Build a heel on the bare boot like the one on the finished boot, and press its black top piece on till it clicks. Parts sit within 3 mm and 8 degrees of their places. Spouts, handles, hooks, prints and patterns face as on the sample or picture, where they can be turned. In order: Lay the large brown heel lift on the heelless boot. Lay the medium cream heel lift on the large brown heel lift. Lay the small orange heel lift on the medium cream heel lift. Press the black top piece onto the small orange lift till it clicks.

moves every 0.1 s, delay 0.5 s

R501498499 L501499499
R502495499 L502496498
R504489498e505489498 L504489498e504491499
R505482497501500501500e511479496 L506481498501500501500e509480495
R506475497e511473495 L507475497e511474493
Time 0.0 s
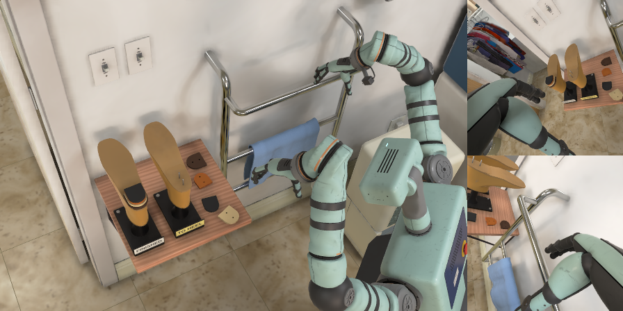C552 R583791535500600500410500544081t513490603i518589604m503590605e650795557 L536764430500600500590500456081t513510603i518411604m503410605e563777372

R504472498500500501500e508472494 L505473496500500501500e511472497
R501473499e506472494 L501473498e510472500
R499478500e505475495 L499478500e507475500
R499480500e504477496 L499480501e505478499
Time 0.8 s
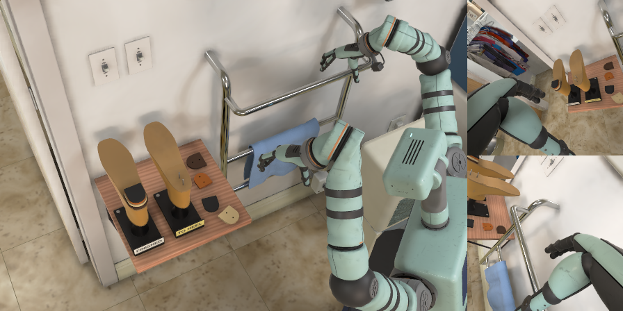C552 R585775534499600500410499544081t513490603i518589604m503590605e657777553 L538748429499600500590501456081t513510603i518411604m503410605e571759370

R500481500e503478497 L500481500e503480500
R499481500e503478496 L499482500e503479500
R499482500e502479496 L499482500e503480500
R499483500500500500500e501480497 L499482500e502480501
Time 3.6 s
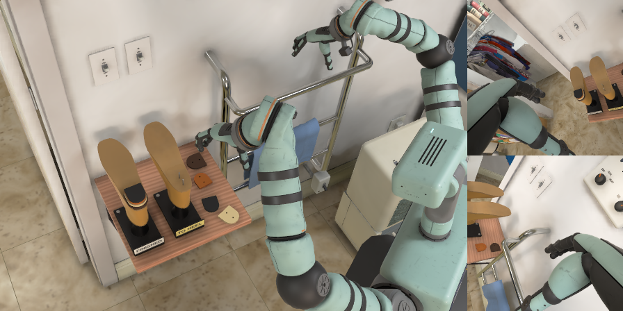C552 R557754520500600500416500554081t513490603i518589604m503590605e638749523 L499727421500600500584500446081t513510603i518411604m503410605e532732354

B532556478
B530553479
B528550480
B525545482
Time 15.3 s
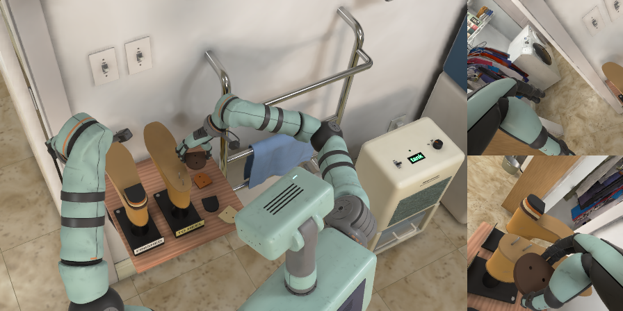C552 R486823493499600499401498486054t512505604i518571605m503572605e577805500 L432727414500600500573500431081t513510603i518411604m503410605e452731341

R491505486500489501500
R496507491500493501500
R499507496500497500500
hold
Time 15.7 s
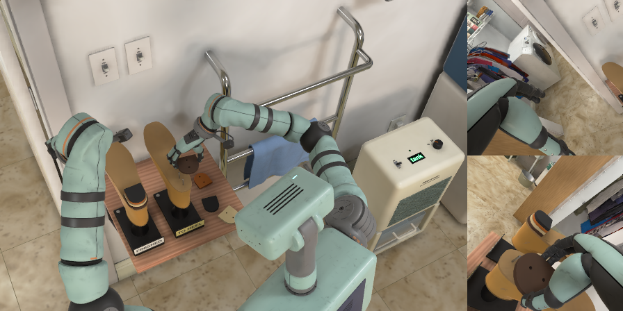C552 R479821486499600500406499467054t512505604i518571605m503572605e568805498 L432727414500600500573500431081t513510603i518411604m503410605e452731341

R501500499t502516499i499489500
hold
hold
hold
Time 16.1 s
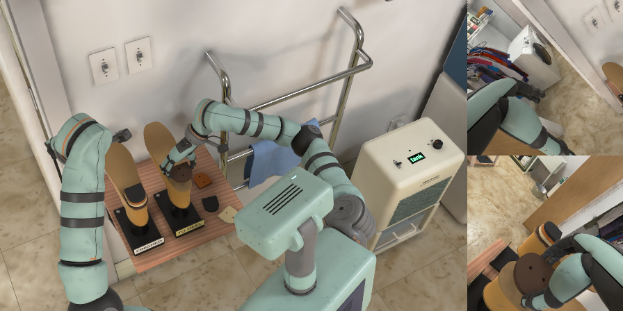C552 R476824482499600499410499457054t512505604i518571605m503572605e564808497 L432727414500600500573500431081t513510603i518411604m503410605e452731341

R501499499500499500500
R500500499499498500500
R500501499
R501503499
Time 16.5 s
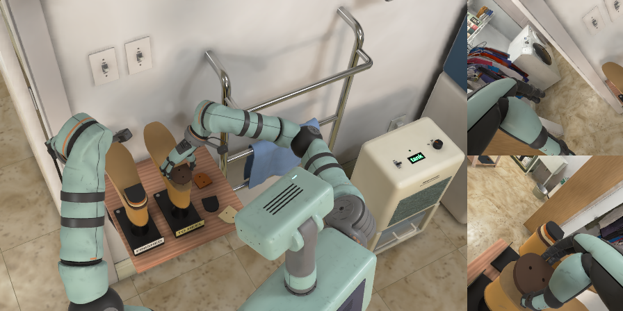C552 R476825482499600499410499457054t512505604i517571606m503572605e564808497 L432727414500600500573500431081t513510603i518411604m503410605e452731341

R501504499
R501503499
R501503499
R501503499
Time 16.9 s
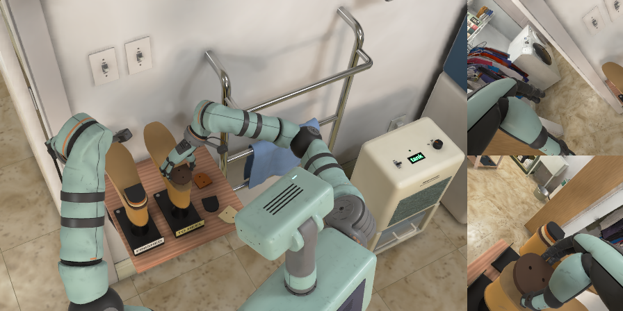C552 R476825482499600498411498455054t513505604i517571606m503572605e564808497 L432727414500600500573500431081t513510603i518411604m503410605e452731341

R501504499
R501504499
R501503499
R501503499
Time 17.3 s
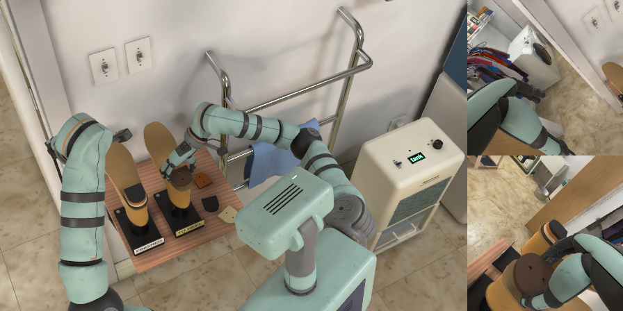C552 R476828482499600499411498455054t512505604i517571606m503572605e564810497 L432727414500600500573500431081t513510603i518411604m503410605e452731341

R501504499
R501504499
R501504499t500517499
R501503499
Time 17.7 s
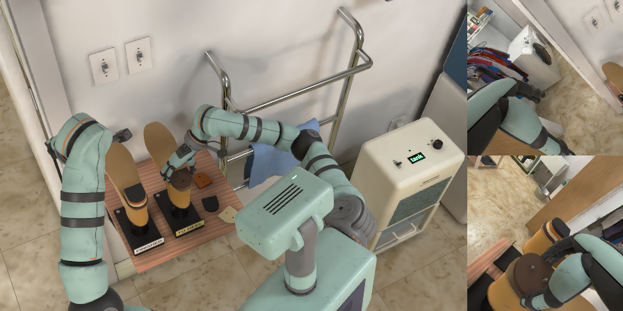C552 R476830482499600498411498455054t512505604i517571606m503572605e565811496 L432727414500600500573500431081t513510603i518411604m503410605e452731341

R501501499
hold
hold
Rt500508500i500495500m500497500
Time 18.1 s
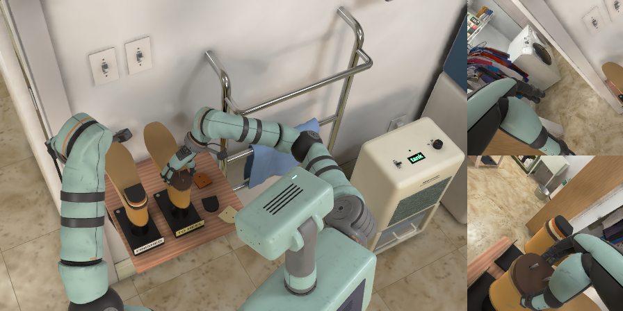C552 R476832482499600498411498455054t512505604i517571606m503572605e565813496 L432727414500600500573500431081t513510603i518411604m503410605e452731341

Rt501500500i500500501m500499500
Rt500499500i500501500m500501500
Rt500499500i500501500m500502500
Rt500498500i500502500m500503500
Ri500502500
R501495498t500496500i500505500m500505500
R502488496501499500500t501498500
R507491487501497500500e499500500
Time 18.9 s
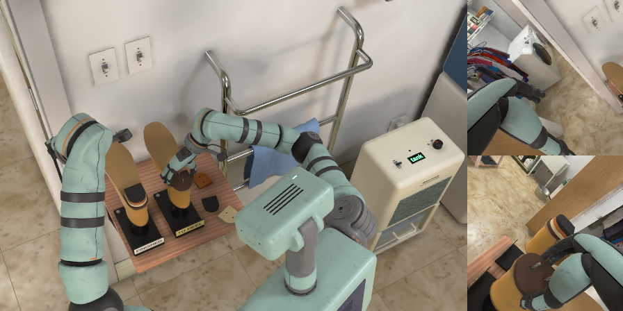C552 R476833482499600498411498455058t512503604i517573606m503574606e565813496 L432727414500600500573500431081t513510603i518411604m503410605e452731341

R515505474500494500500
R523518472500491500500
R531527479500490500500
R535532491500490500500t500503501i500501500
R536534504500491500500t500507501i500498500m500498500
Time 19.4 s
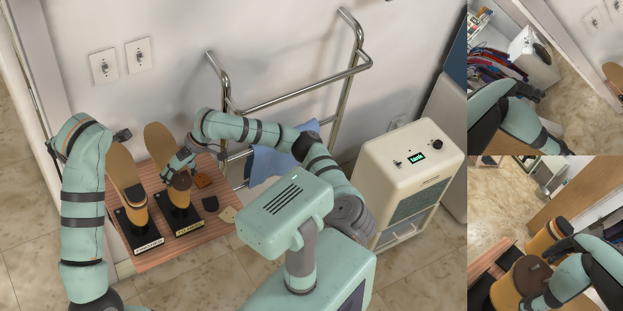C552 R477830481499600499411499454066t512500604i517578606m503579606e565812496 L432727414500600500573500431081t513510603i518411604m503410605e452731341

R534536514500491500500t500502500i500501500m500500499
R529537519500492500500t500505500i500498500m500498500e529520491
R526537521500492499500t500497499i500500499m501500500e523519490
R526537523500492499500m501500500
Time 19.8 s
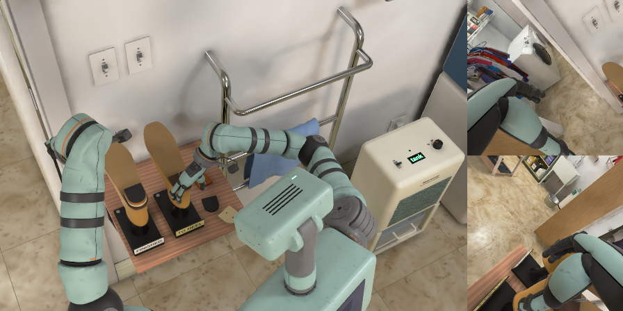C552 R487840470499600500418499443066t513500604i517578606m503579606e576820496 L431727414500600500573500431081t513510603i518411604m503410605e452731342

R524535522500493499500m500501500
R521531519501494500500t500498500i500501500
R515525513501495500500m499500500
R508517505
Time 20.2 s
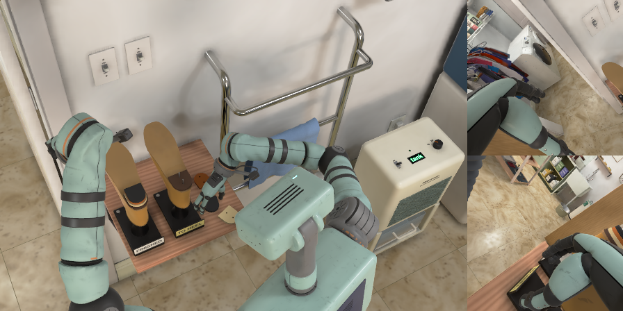C552 R501856477498600499426498433060t513505605i517578606m503578605e589829492 L432726414500600500573500431081t513510603i518411604m503410605e452731341

R503509501
R501503499
hold
R500498499
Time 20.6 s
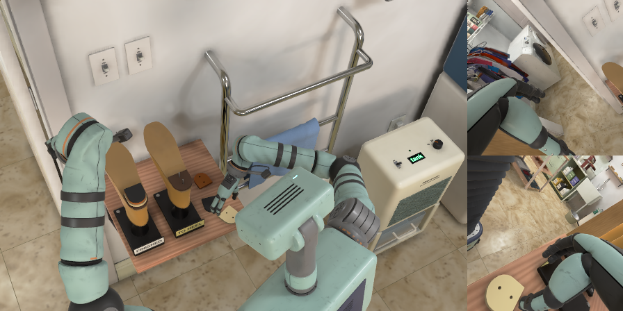C552 R511872485498600499434498425065t512501604i518578605m504578605e596834488 L432727414500600500573500431081t513510603i518411604m503410605e452731341

hold
hold
R500505500
R500512500
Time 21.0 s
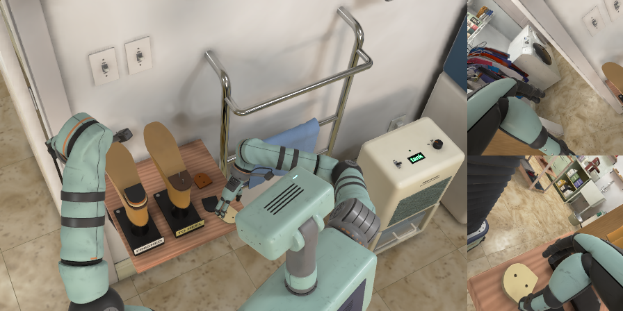C552 R513876486499600499435498424065t512501604i518578605m503578605e596835488 L432727414500600500573500431081t513510603i518411604m503410605e452731341

R500516500
R500518500
R500516499
R500511499t500503500i500497500m500497500
R500506499t500505500i500494500m500495500
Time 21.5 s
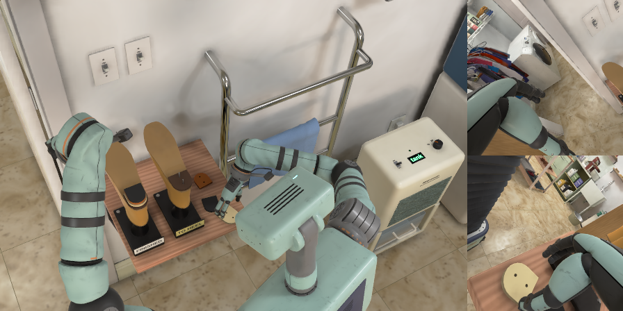C552 R512878487499600499434498424065t512501604i518578605m503578605e596836487 L432727414500600500573500431081t513510603i518411604m503410605e452731341

R501502499t500505500m500495500
R501500500t500505500i500494500m500495500
Rt500505500i500494500m500495500
R500500499t500506500i500495500m500495500
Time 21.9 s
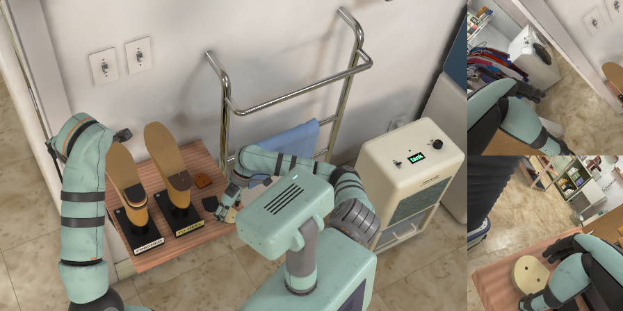C552 R512886487499600499434498424065t512501604i518578605m503578605e595840485 L432727414500600500573500431081t513510603i518411604m503410605e452731341

Ri500495500m500495500
Rt500501500i501500500m500495500
Ri500501500m500498500
Rt501507500i500497500
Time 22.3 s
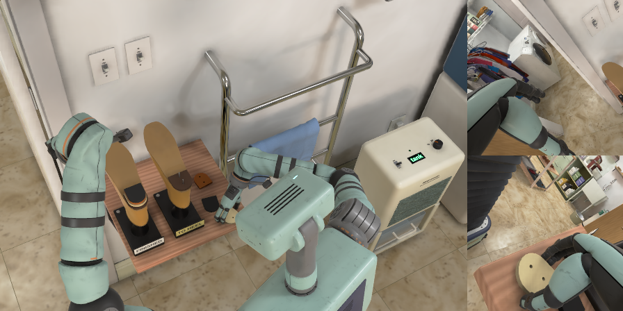C552 R512887487499600499434499424055t512504604i517571605m503572605e595840484 L432727414500600500573500431081t513510603i518411604m503410605e452731342

Rt501514500i500492500m500498500
Rt501519499i500489499m500496499
Rt501518499
R500499499m500494499
R500491499
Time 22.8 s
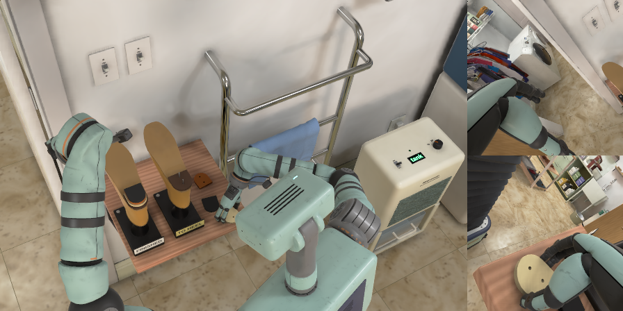C552 R512887487499600499434499424052t512504604i518569605m503569605e595840484 L432727414500600500573500431081t513510603i518411604m503410605e452731342

R499481499
R496467498500502500500
R493455496500504500500
R491448496500506500500e495480513
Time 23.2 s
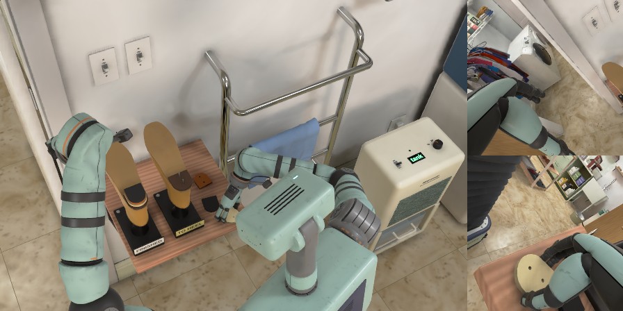C552 R512887487499600499434499424050t512506604i518567605m503568605e595840484 L432727414500600500573500431081t513510603i518411604m503410605e452731342

R489447495499507500500
R489447495499507500500
R489447495500507500500
R488447495500507500500
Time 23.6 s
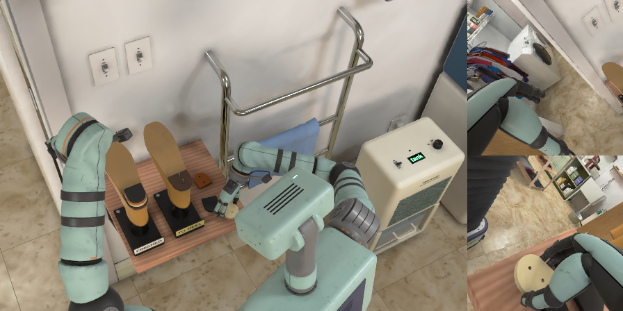C552 R510874486499600500432499427049t512506604i518568605m503568605e595834489 L432727414500600500573500431081t513510603i518411604m503410605e452731341

R486447495499507500500
R481449495499507501500
R475453495500507501500
R467461494500508500500
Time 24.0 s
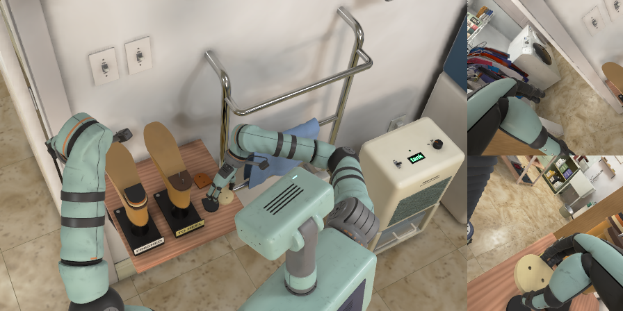C552 R505851485499600500425499434049t512506604i518568605m503568605e592822495 L432727414500600500573500431081t513510603i518411604m503410605e452731342

R460470495500508500500
R458485496500507501500e458496494
R462499496500506501500
R476507497500504501500
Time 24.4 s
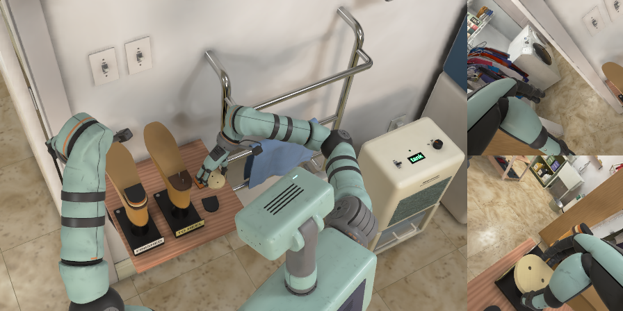C552 R496829483499600499418499443049t512506604i518568605m503568605e583810499 L432727414500600500573500431081t513510603i518411604m503410605e452731342

R490509499
R498506500
hold
R501500499
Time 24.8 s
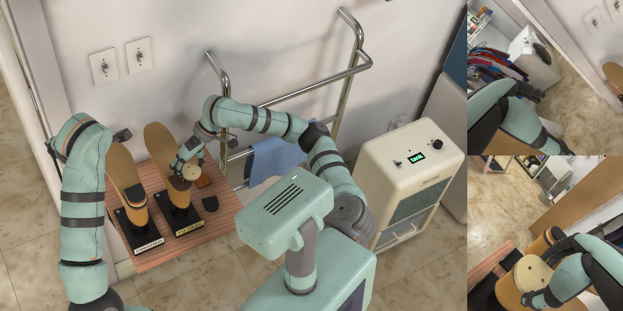C552 R479822482499600499412499452049t512506604i518568605m503568605e565806498 L431727414500600500573500431081t513510603i518411604m503410605e452731341

hold
hold
hold
hold
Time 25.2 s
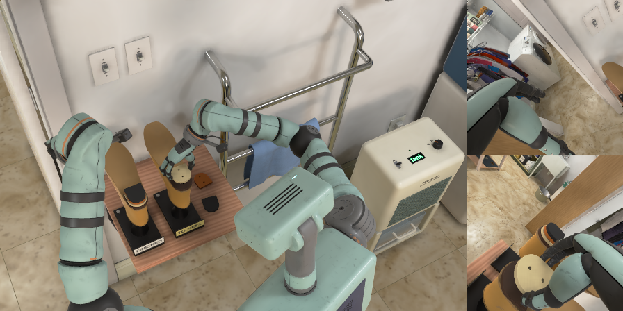C552 R476825482499600499411498454049t512506604i518568605m503568605e563807497 L432727414500600500573500431081t513510603i518411604m503410605e452731341

R501499500500501499500
R501500500500501498500
R501501499
R501502499
R501503499
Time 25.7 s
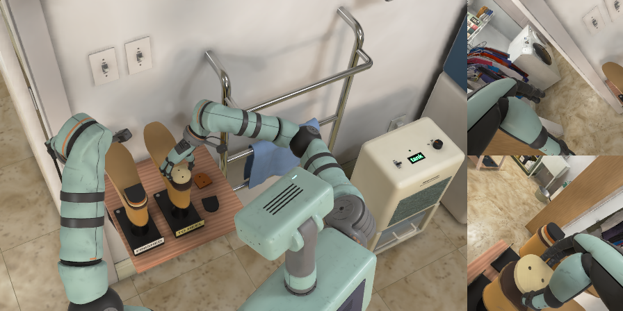C552 R476825482498600499411498453049t512506604i518568605m503568605e563808497 L431727414500600500573500431081t513510603i518411604m503410605e452731341

R501503499
R501503499
R501503499
R501503499
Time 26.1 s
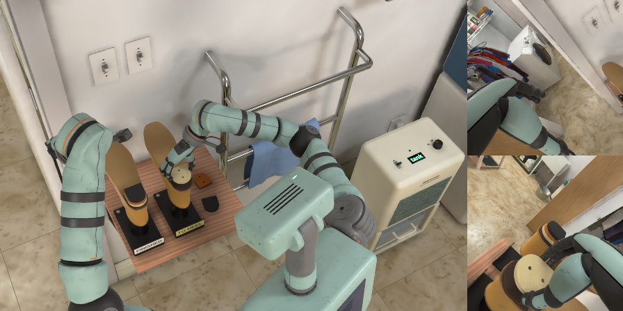C552 R476826482500600499411500454049t512506604i518568605m503568605e563808497 L432727414500600500573500431081t513510603i518411604m503410605e452731341

R501503499
R501503499
R501503499
R501503499
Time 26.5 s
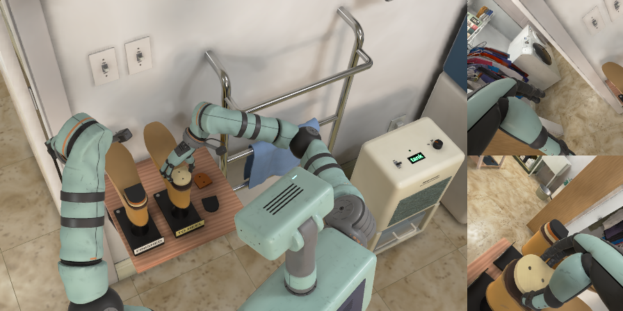C552 R476828482500600499411500454049t512506604i518568605m503568605e564809497 L432727414500600500573500431081t513510603i518411604m503410605e452731341

R501502499
hold
hold
Rt500509500i500495500m500498500
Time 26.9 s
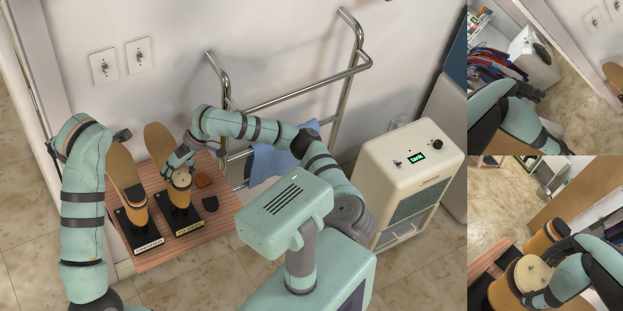C552 R476830482500600499411500454049t512506604i518568605m503568605e564810496 L432727414500600500573500431081t513510603i518411604m503410605e452731341

Rt501500500i500499500m500499500
Rt500499500i500501500m500501500
Rt500498500i500502500m500502500
Rt500498500i500502500m500503500
Rt500498500i500502500
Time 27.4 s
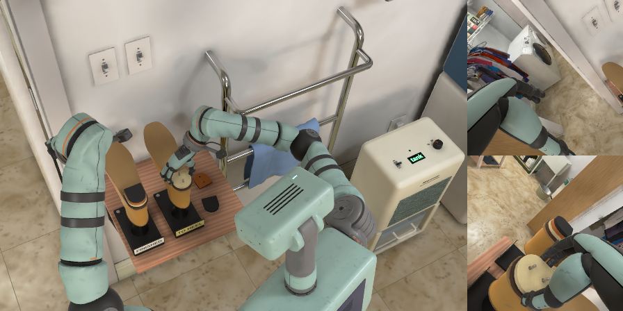C552 R476831482500600499411500454051t512505604i518568605m503569605e564811496 L432727414500600500573500431081t513510603i518411604m503410605e452731341

Rt500499500i500503500m500503500
Rt500501500i500504500m500503500
R501494500t500498500i500507500m500506500
R501487500500500501500
R501476499
R501464499t501499500
R501455499m501501500
R501451499
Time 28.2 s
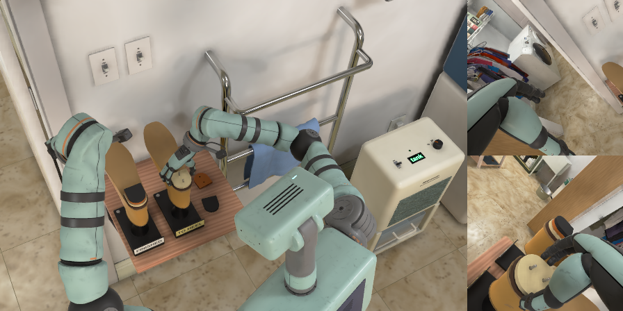C552 R476830482500600499411500454060t512502604i518574606m503574605e564810496 L432727414500600500573500431081t513510603i518411604m503410605e452731341

R501453499
R501458499
R501467499501501501500
R501478499
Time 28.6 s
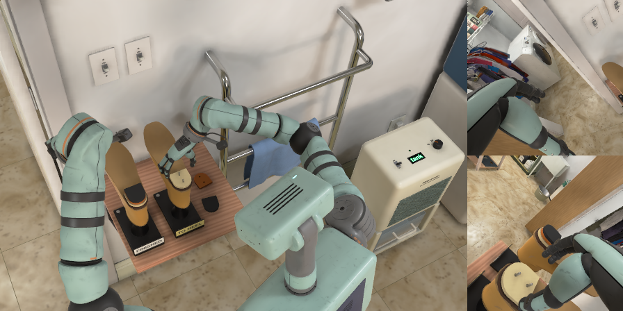C552 R476816482499600499411499454065t513500604i518578606m503578605e562801498 L432727414500600500573500431081t513510603i518411604m503410605e452731341

R501487499500500500500
hold
hold
hold
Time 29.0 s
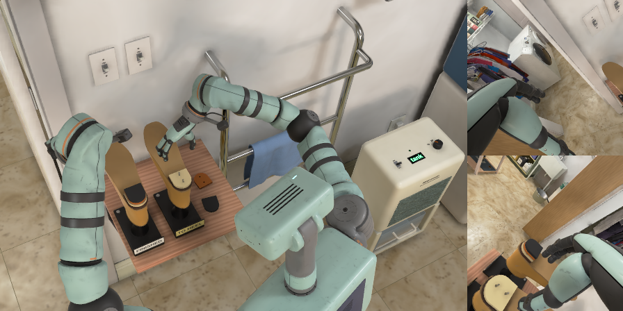C552 R476798482499600500411499455065t513500604i518578606m504578605e560790497 L431727414500600500573500431081t513510603i518411604m503410605e452731341

hold
hold
R499497498502499502500
R495495497506498504500
R491492495510497507500e496494498
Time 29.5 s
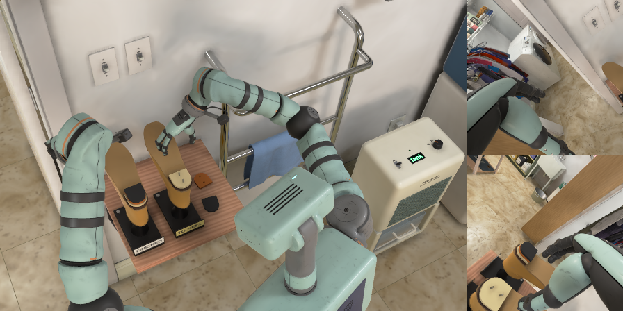C552 R476796482499600500411499455065t513500604i518578606m504578605e559787497 L432727414500600500573500431081t513510603i518411604m503410605e452731341

R488489493513495510500e500489499
R485486492517493513500e498486498
R481482490522491517500e499486498
R478478489526489520500e499482497
R477475488529487522500e500483497
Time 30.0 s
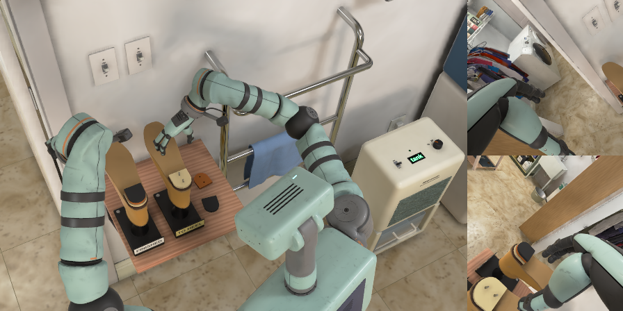C552 R473794481493599508412498452065t513500604i518578606m504578605e558786497 L432727414500600500573500431081t513510603i518411604m503410605e452731341

R477472488532486523500e500481496
R478472488534486524500e502484497
R479473489535486525500e502486497
R481475491535486525500e504488498
